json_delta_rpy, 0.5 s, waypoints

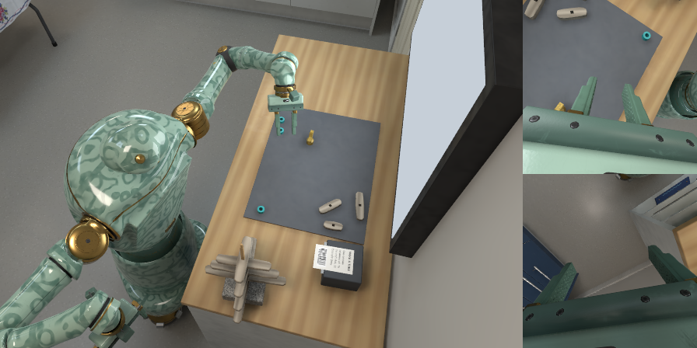R 338 -367 121, 0 0 -100, 9 100 0, 110. L 405 391 168, 31 -47 -82, -83 -55 0, 40. Base. Camera 770 -401 1239, -28 47 -84, 87 49 -1

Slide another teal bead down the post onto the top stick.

{"right": {"position": {"x": 0.1, "y": -0.1, "z": -0.2}, "rotation": {"roll": -0.1, "pitch": 0.0, "yaw": 0.0}}, "left": {"position": {"x": -71.1, "y": 103.0, "z": -88.6}, "rotation": {"roll": 3.2, "pitch": 2.6, "yaw": 4.9}}}
